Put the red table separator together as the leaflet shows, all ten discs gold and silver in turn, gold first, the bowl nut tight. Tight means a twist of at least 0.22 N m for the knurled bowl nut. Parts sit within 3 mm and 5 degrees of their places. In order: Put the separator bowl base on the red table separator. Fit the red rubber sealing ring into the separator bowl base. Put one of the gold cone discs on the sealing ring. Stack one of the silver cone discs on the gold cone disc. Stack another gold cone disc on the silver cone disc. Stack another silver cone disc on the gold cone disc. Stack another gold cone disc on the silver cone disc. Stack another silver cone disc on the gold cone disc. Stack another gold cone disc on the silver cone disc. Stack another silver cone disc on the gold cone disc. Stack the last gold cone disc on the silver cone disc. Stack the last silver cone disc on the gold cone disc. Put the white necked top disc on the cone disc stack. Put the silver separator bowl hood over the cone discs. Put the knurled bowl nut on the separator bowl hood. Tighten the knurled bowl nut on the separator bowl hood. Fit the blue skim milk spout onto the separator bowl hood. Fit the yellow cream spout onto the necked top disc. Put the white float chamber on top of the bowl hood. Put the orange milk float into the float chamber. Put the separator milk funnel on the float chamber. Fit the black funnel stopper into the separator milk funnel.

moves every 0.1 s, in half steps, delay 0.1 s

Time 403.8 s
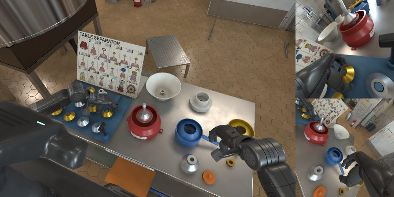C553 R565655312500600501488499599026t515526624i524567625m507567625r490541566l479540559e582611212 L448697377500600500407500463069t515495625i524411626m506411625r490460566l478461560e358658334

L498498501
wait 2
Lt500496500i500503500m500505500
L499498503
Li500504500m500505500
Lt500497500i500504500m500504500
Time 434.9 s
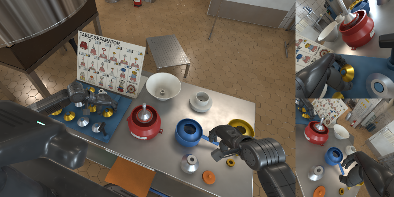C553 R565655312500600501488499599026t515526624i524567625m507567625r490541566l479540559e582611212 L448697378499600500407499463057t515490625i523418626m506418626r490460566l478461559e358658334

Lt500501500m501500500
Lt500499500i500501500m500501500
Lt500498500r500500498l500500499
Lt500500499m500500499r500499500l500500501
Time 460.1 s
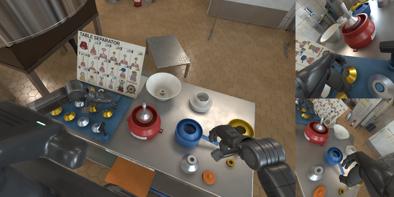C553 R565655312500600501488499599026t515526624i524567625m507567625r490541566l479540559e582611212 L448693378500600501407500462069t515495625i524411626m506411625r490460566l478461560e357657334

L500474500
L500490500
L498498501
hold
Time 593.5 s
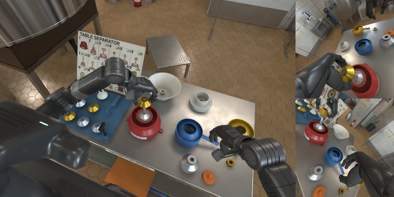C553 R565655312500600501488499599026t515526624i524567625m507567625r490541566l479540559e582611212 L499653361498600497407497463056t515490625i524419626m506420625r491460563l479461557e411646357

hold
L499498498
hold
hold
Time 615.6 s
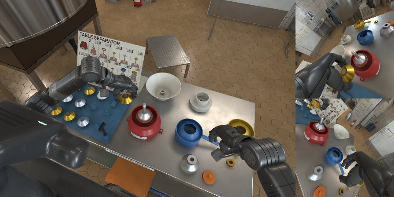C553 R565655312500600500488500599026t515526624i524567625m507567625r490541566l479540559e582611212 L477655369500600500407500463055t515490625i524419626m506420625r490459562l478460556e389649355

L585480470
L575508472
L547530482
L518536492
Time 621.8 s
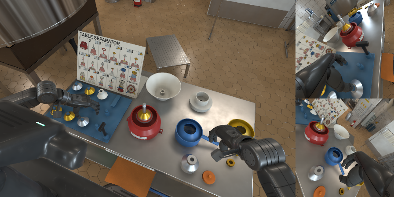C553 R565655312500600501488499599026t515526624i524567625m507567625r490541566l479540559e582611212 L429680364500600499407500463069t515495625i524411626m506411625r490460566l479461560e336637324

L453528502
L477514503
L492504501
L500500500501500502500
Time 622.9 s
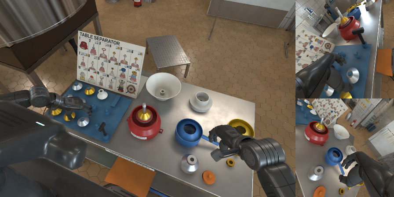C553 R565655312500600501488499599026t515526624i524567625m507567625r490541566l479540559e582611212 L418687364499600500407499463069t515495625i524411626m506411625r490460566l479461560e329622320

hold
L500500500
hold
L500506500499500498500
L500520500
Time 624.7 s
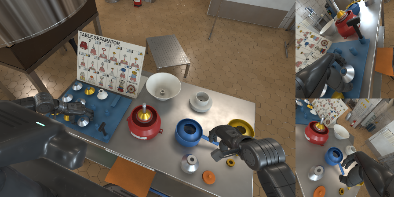C553 R565655312500600501488499599026t515526624i524567625m507567625r490541566l479540559e582611212 L418697364500600500408500462063t515493624i523414625m506415625r490460566l479461560e330629318

Lt500496500i500502500m500501500r500500499l500500499
Lt500498500i500502500m500502500r500499500l501500500
Lt500498500
Lt500497500i500502500r500500499l500500499
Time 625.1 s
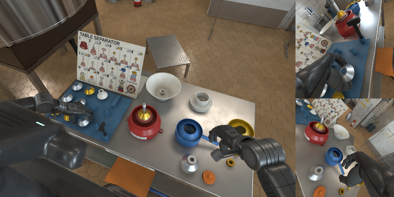C553 R565655312500600501488499599026t515526624i524567625m507567625r490541566l479540559e582611212 L418697364500600500408500462058t515489624i524416625m506417625r490460566l479461559e330629318

L500494500i500502500m500502500r500500498l500500498
L500474500r500500497
L506452499i500502500l500499498
L532436499
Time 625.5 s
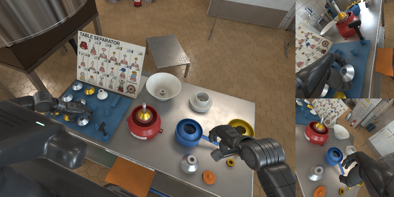C553 R565655312500600501488499599026t515526624i524567625m507567625r490541566l479540559e582611212 L418694364500600500408500462056t515489624i524418625m506418625r490460564l479461558e330627319

L561432500
L581434501t500497500
L589438499498500501500
L593442500
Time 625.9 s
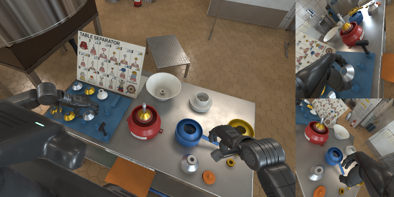C553 R565655312500600501488499599026t515526624i524567625m507567625r490541566l479540559e582611212 L431680364500600500408501462056t515489624i524418625m506418625r490459563l479460557e336638323

L595442499
L592442498
L592440498501500502500
L592440498
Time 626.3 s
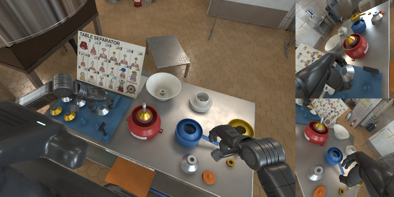C553 R565655312500600501488500599026t515526624i524567625m507567625r490541566l479540559e582611212 L451668363500600500408500462056t515489624i524418625m506418625r490459563l479460557e356652338

L592440498
L592442498
L592442498
L594448497
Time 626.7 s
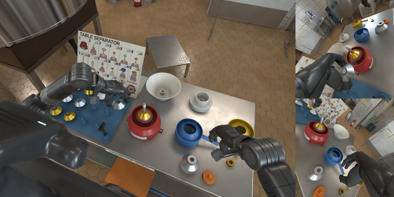C553 R565655312500600500488500599026t515526624i524567625m507567625r490541566l479540559e582611212 L471655362499600500408499462056t515489624i524418625m506418625r490459563l479460557e381651352

L596458496500500500500
L594482497
L586506498
L556530500
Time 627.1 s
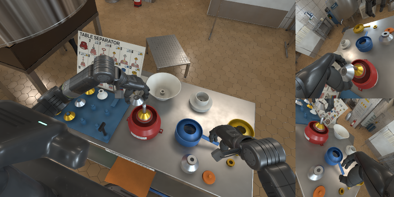C553 R565655312500600501488500599026t515526624i524567625m507567625r490541566l479540559e582611212 L492649362498600500408498462056t515489624i524418625m506418625r490459563l479460557e404645358

L523540499502500499500
L502528499
hold
hold
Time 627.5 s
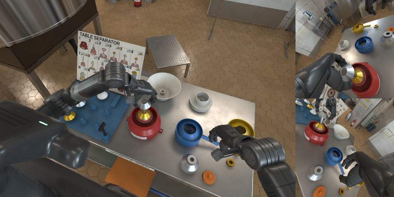C553 R565655313500600500488500599026t515526624i524567625m507567625r490541566l479540559e582611212 L498655362498600500408498462056t515489624i524418625m506418625r490459563l479460557e410648356

hold
L498500501
hold
L497502499
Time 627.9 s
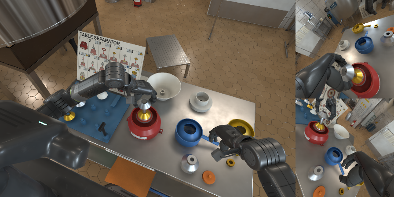C553 R565655312500600501488499599026t515526624i524567625m507567625r490541566l479540559e582611212 L498655362498600500408498462056t515489624i524418625m506418625r490459563l479460557e409648356

L497506497
L497512499
L497516499
L497518499498500501500
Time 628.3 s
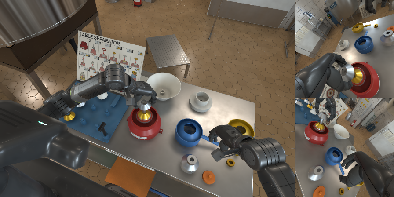C553 R565655312500600501488499599026t515526624i524567625m507567625r490541566l479540559e582611212 L498658362498600500408498462056t515489624i524418625m506418625r490459563l479460557e409649356

L497518499
L497522499
L497534499
L497544499
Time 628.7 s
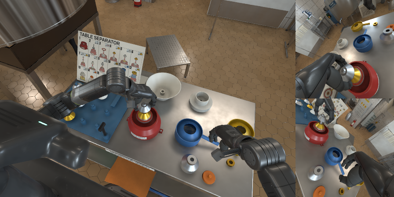C553 R565655312500600501488499599026t515526624i524567625m507567625r490541566l479540559e582611212 L498662361498600499407498462056t515489624i524418625m506418625r490459563l479460557e408651355

L498550501
L498546501
L497532499
L497518499
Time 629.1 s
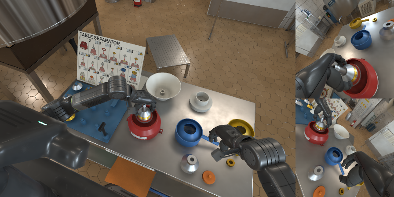C553 R565655312500600501488499599026t515526624i524567625m507567625r490541566l479540559e582611212 L498673362497600499408497462056t515489624i524418625m506418625r490459563l479460557e405656352

hold
hold
L497498499
hold
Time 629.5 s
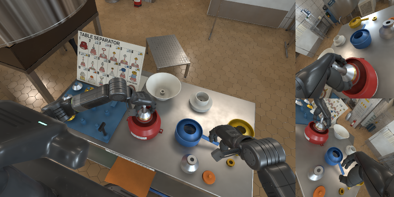C553 R565655312500600501488499599026t515526624i524567625m507567625r490541566l479540559e582611212 L498674362498600499407498462056t515489624i524418625m506418625r490459563l479460557e404657351

hold
hold
L496496500
hold
hold
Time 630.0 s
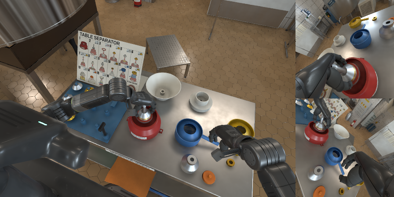C553 R565655312500600501488499599026t515526624i524567625m507567625r490541566l479540559e582611212 L497674361498600499408498462056t515489624i524418625m506418625r490459563l479460557e404657351

hold
hold
Lt501498500
Lt500499500i500501500m500501500
Lt500501500i500499500m500499500
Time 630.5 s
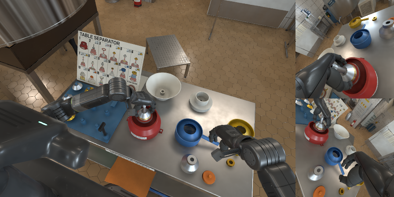C553 R565655312500600501488499599026t515526624i524567625m507567625r490541566l479540559e582611212 L497674362498600499408498462056t515489624i524418625m506418625r490459563l479460557e404657351

Lt500502500i500498500m500498500
Lt500502500i500498500m500497500
Lt500503500i500497500m500497500
Lt500505500i500495500m500495500r500500501l500500501
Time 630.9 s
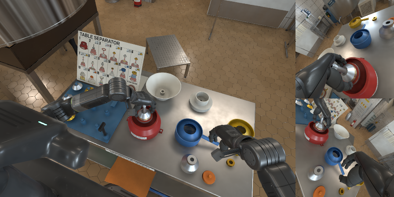C553 R565655312500600501488499599026t515526624i524567625m507567625r490541566l479540559e582611212 L497674362498600499408498462060t515491624i524416625m506416625r490459563l479460557e404657351

Li500496500r500500502l500500502
hold
Lr500500502
L497492499l500501501
L497470499
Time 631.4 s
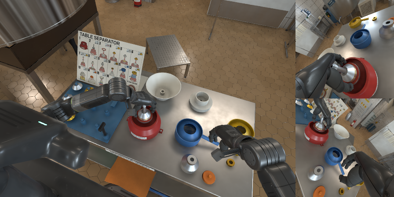C553 R565655312500600501488499599026t515526624i524567625m507567625r490541566l479540559e582611212 L497674362498600499408498462068t515495624i524411625m506412625r490460565l478460558e404657351

L497444499
L500422500
L496410502l501500500
L481408510
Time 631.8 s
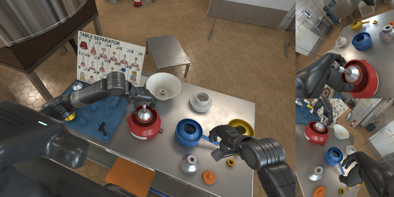C553 R565655312500600501488499599026t515526624i524567625m507567625r490541566l479540559e582611212 L497664362498600500408498462069t515495624i524411625m506412625r490460566l478461559e407652354

L461422525
L436464543
L415506556
L406530560
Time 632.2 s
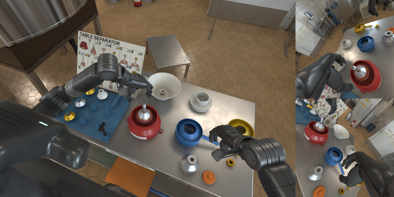C553 R565655312500600501488499599026t515526624i524567625m507567625r490541566l479540559e582611212 L492649365498600500408498462069t515495624i524411625m506411625r490460566l479461559e404645358

L408536559501502497500
L410538560
L410540560
L410538560
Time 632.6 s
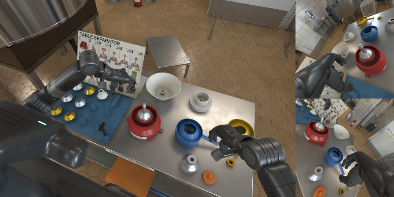C553 R565655313500600501488499599026t515526624i524567625m507567625r490541566l479540559e582611212 L471657380499600500407499463069t515495624i524411625m506411625r490460566l479461559e385648354

L409538558
L408540559
L410540560
L408538561499500498500
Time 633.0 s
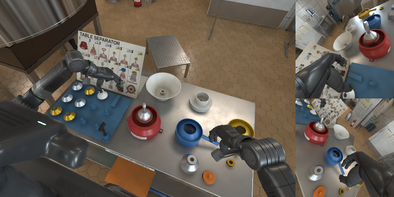C553 R565655312500600501488499599026t515526624i524567625m507567625r490541566l479540559e582611212 L452665392499600500407499463069t515495624i524411625m506411625r490460566l479461559e370649349

L408538561
L411538557
L412538559
L413542556
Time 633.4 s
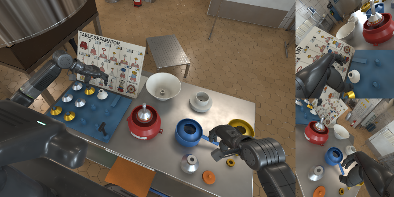C553 R565655312500600501488499599026t515526624i524567625m507567625r490541566l479540559e582611212 L433674406500600499407500463069t515495624i524411625m506411625r490460566l479461559e361648344

L422542551
L447548533
L475546517
L493530505
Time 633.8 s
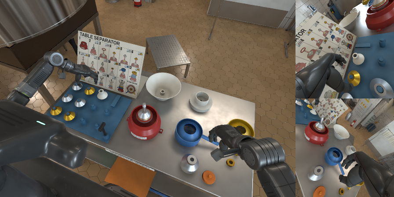C553 R565655313500600501488499599026t515526624i524567625m507567625r490541566l479540559e582611212 L417683416500600499407500463069t515495624i524411625m506411625r490460566l479461559e360648343

hold
L499498498502500499500
hold
hold
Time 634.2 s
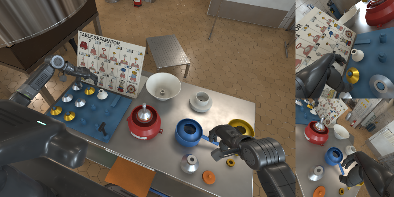C553 R565655313500600501488499599026t515526624i524567625m507567625r490541566l479540559e582611212 L416687417500600500407500463069t515495624i524411625m506411625r490460566l479461559e360649342

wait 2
L502498499
hold
L502498499
hold
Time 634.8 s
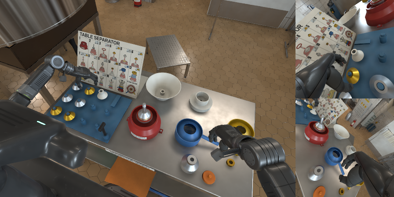C553 R565655313500600501488500599026t515526624i524567625m507567625r490541566l479540559e582611212 L416687417500600500407500463069t515495624i524411625m506411625r490460566l479461559e360650342

hold
L500502500
L499520498
L498538496
L498544496
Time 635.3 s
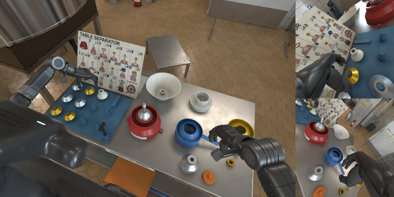C553 R565655312500600501488499599026t515526624i524567625m507567625r490541566l479540559e582611212 L417689417500600500407500463069t515495624i524411625m506411625r490460566l479461559e360650342

L497538497500498500500
L497524497
hold
L500498500
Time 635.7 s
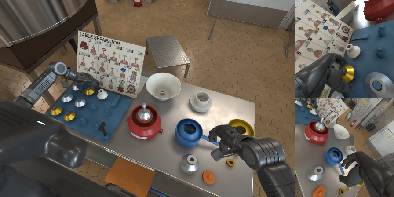C553 R565655313500600501488500599026t515526624i524567625m507567625r490541566l479540559e582611212 L416697416500600499407500462069t515495624i524411625m506411625r490460566l479461559e361653340

hold
Lt500497500i500503500m500503500
Lt500495500i500505500m500505500
Lt500495500i500505500m500505500
Lt500495500i500505500m500504500
Lt500497500i500502500m500501500
Lt500497500i500501500m500501500r500500498l500500499
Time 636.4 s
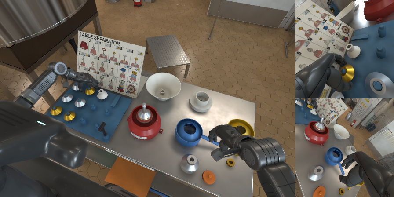C553 R565655313500600501488500599026t515526624i524567625m507567625r490541566l479540559e582611212 L416697416500600500407500462059t515491624i524416625m506416625r490460566l479461559e361653340

Li500501500m500502500l500500498
Li500502500r500500498
Lt500497500r500500498
Ll500499499
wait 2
L500472500
